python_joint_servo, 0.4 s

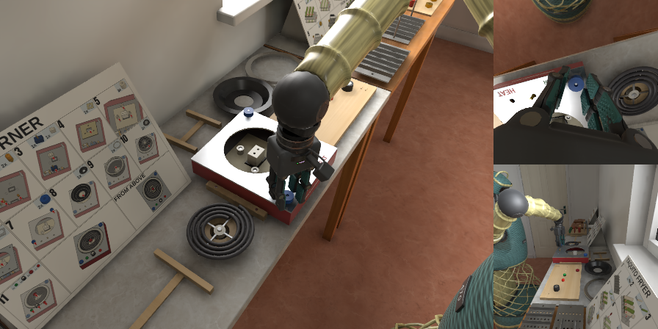R joints 122 34 68 127 -70 -73 -64, 538 -32 81, 0 -1 -100, 53 85 -1, 32. Torso joints 466. Camera 355 396 664, 37 -57 -74, -83 -56 1
arm.servo_j([2.137, 0.599, 1.185, 2.212, -1.215, -1.278, -1.111])
arm.gripper.move(0.032)
torso.move(0.466)

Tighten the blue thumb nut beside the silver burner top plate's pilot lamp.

arm.servo_j([2.057, 0.623, 1.271, 2.212, -1.249, -1.348, -1.905])
arm.gripper.move(0.015)
